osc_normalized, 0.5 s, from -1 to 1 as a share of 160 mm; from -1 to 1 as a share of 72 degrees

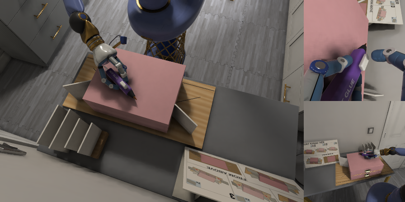R 510 74 182, 42 79 -44, 82 -14 55, 38, tips 0 -12 147, 33 20 140, -22 19 147. Base. Camera 756 323 807, -32 -18 -93, -40 92 -4

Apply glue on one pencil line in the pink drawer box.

[-0.008, -0.020, 0.069, 0.000, 0.000, 0.000, 0.39, 0.000, -0.081, 0.023, -0.017, -0.007, 0.000, -0.078, 0.073, 0.022, 0.000, 0.000, 0.000]
